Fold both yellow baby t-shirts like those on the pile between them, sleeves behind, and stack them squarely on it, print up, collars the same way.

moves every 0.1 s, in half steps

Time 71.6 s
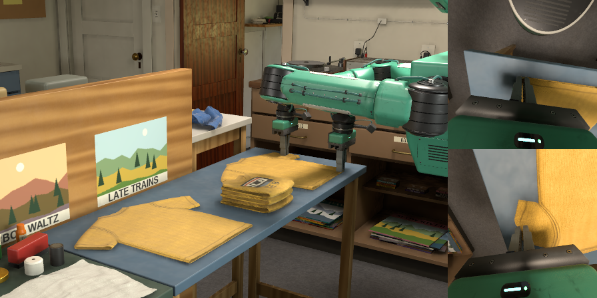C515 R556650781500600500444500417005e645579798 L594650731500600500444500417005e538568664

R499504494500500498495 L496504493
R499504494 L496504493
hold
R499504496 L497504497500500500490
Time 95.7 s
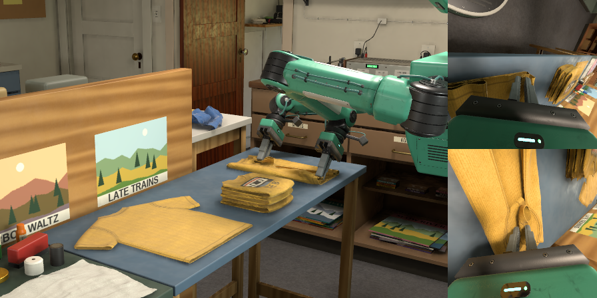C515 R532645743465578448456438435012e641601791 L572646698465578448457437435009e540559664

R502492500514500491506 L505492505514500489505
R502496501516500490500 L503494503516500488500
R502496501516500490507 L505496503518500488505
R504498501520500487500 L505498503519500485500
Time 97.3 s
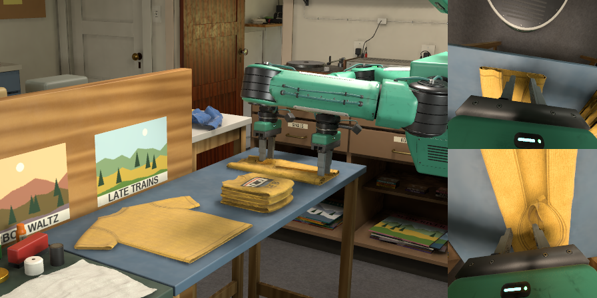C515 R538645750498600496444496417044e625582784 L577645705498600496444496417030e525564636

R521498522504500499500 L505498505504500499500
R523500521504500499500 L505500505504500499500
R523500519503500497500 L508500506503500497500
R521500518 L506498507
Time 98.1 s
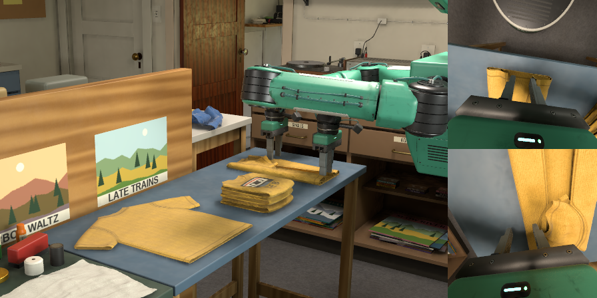C515 R544645758500600499444500417044e631581789 L578645707500600500444500417030e525565637

hold
R504486499502506501500 L501492498500502500500
R508474500502514501497 L499486496
R511468502500520500500 L499480494500504502500
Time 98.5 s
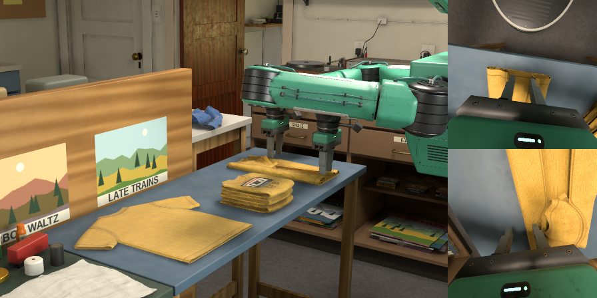C515 R545643758500600500440500420041e631580789 L578644707500600500443500418030e524565636

R513468503500524500500 L499480494500508502500
R515468503500526500500 L499480494500510500500
R515468501500530500500 L498480492500510500500
R516470496500534500500 L496484493500512500500e501486494
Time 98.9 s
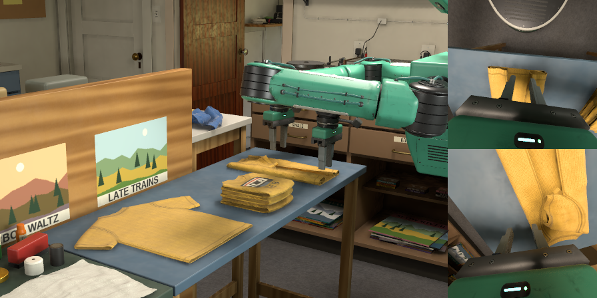C515 R548637758500600500425500434041e634577791 L577640705500600500438500421030e524562634

R518476496500540500497 L496488493500514500500
R521482495500546500500 L496492491500518500500
R522488491500552500500e514490509 L495494489500524500500
R526488488500560500500 L493496489500530500500
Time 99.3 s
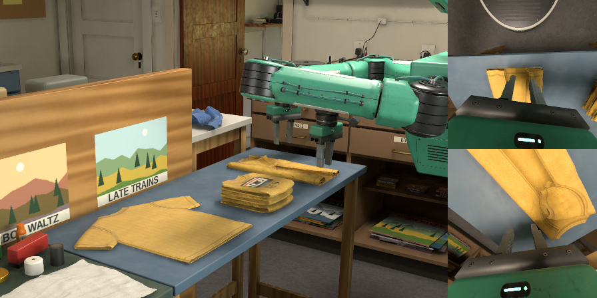C515 R552633757500600500407500463038e637574793 L576638704500600501428501431030e524560632

R530488487498566500500 L493498487502538500500
R535488484498574500500 L491498488502544500500
R541492480498582500497 L491496486502550500500
R542492476496588501500 L491496486504556499500
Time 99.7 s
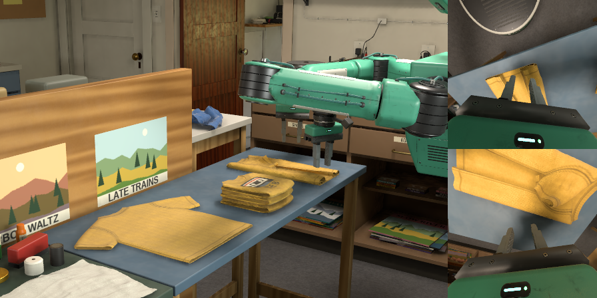C515 R558631754499600499400499509038e642574796 L574638702501600502412502453030e522561627

R544492476496592501500 L491498486504560499500e494502473
R546492475496594499500 L491498486504562501500e494502473
R548492475496598499500 L491498486504562501500e493502471
R545494473496600499500 L491498488504560501500e494504473
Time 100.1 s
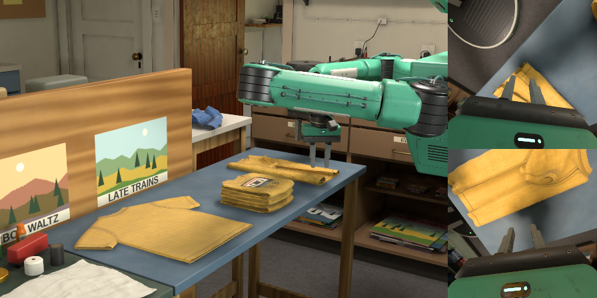C515 R569629749497600497437501578035e648574799 L572637698503600505400503503030e521562621

R543494474495598497500 L491498490504556501500e494504475
R541496474493596497500 L494498491504552501500e498502482
R540498476493592497500 L496500493505546503500
R534498478495588497500 L497498497503536503500
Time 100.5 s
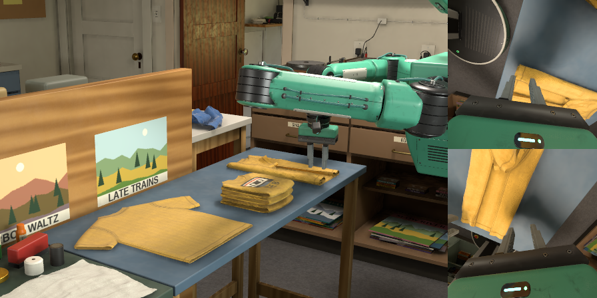C515 R576629744496600495495505600035e653574802 L570637697505600507407502538030e521562616

R530500477497586495497 L500498498500528502500
R525504474495584495500 L500500500500524502500
R522508470495584495500e498504499 L500502502502524501500
R519512469497584495500e491502496 L502504501502522501500
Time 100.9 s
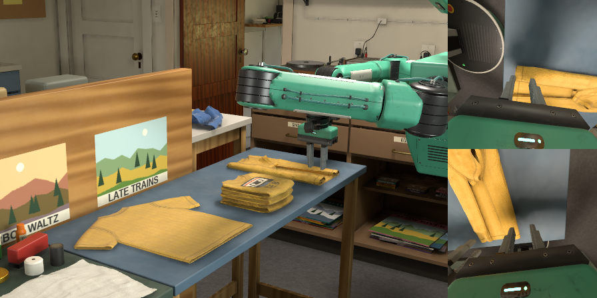C515 R583630738496600494563508578032e654575802 L570638697505600507419500559030e520562616

R517514465497584495500e489508496 L502504501500520502500
R513516466495580497500e486512493 L502504501500518502500
R511516467495574497500 L502504501500516502500
R509516469497568497500 L502504501500514502500
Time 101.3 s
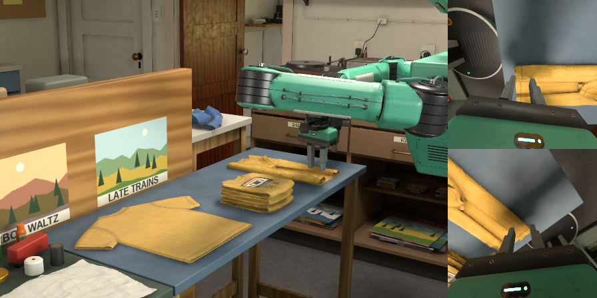C515 R586633731495600493596507529032e652577801 L570639697505600507428498570030e520563617

R507518470497560497500 L502504501500512500500
R504516474497552497500 L502502501500510500500
R503516479497544497500 L502504500500506502500
R503514485498534499500
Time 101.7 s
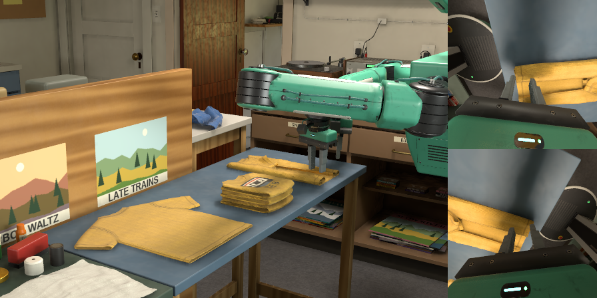C515 R587637725495600493599504489032e649581799 L570640698505600507434498575030e521564618

R501512487498524499500 L502502500500502500500
R500510492500518498500
R501508494500516498500 L500502500
R501508494500512500500
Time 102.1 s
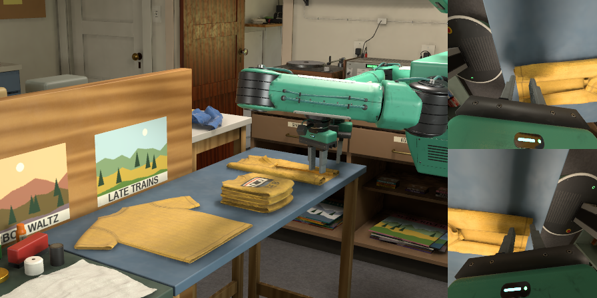C515 R587640724495600493597503474032e647583799 L570640698505600507434498575030e521564618

R499508494500510500500 L502500500
R499506496500506500500 L502500500
R501506498500504500500 L501500498
R501502498 L501500498
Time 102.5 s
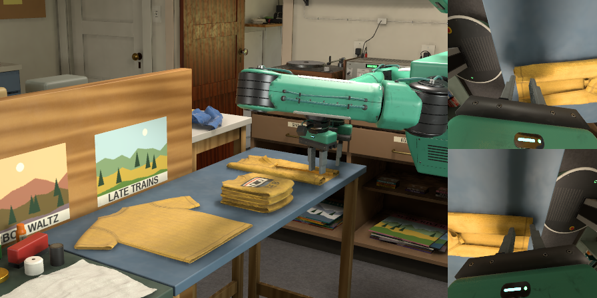C515 R586641723495600493595503468032e647584798 L570641698505600507434498575030e520564618

hold
hold
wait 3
R502500500
hold
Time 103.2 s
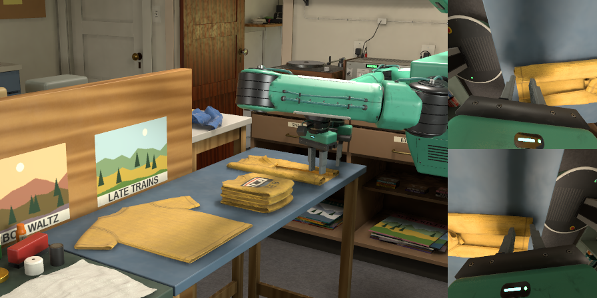C515 R586642723495600493595503468032e647584798 L570641698505600507434498575030e520564618

hold
hold
R500502500 L500504500502500500503
R500508500 L496512499
R500514500 L494516499
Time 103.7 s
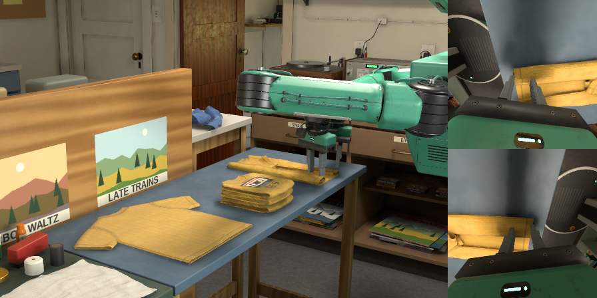C515 R586643723495600493595503468032e647585798 L570643698505600508434498575033e520565618

R500514500 L494518499
R500512500 L496516499
R500510500 L496514499
R501506498
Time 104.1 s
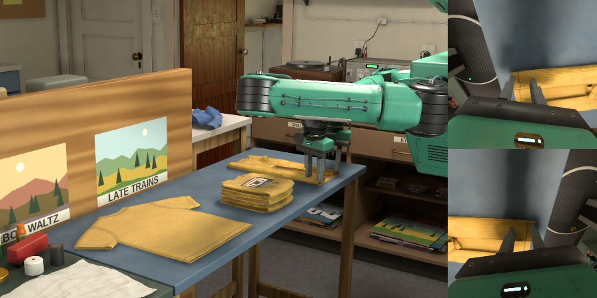C515 R586646723495600493595503468032e647586798 L568646698505600508434498575033e520568617

R501502498
hold
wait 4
L504498499
hold
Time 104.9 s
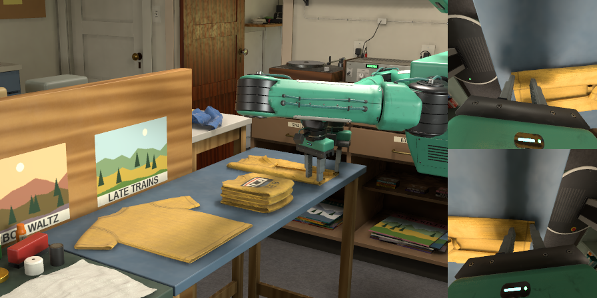C515 R586646723495600493595503468032e647587798 L569647698505600508434498575033e520568617

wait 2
R502500500 L500500500
R502502500 L500504500
R500504498 L502506500
R500504498 L502504500
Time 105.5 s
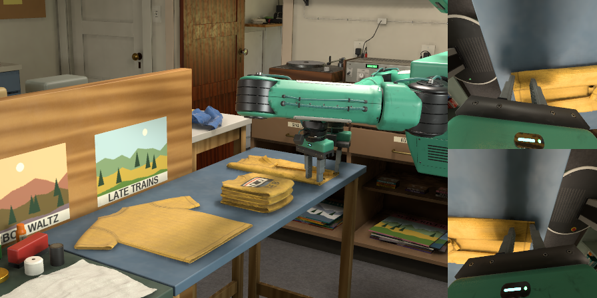C515 R586647723495600493595503468032e647587798 L569647698505600508434498575033e520568618

R501504498 L502504500
R502506500 L502504500
R502506500 L502506500
R500504500 L502506500
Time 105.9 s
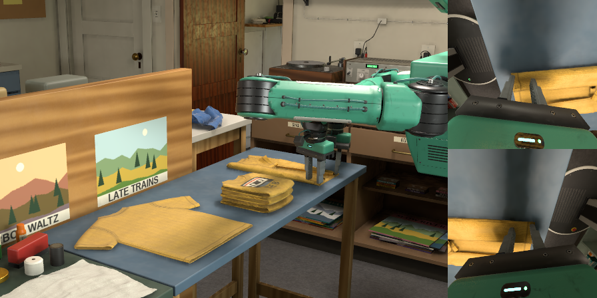C515 R586648723495600493595503468032e647588798 L569649698505600508434498575033e520569618

R500504498 L500504500
R501504498 L500502500
R500504500498500500497 L500502500500500500496
R498504500 L500504502
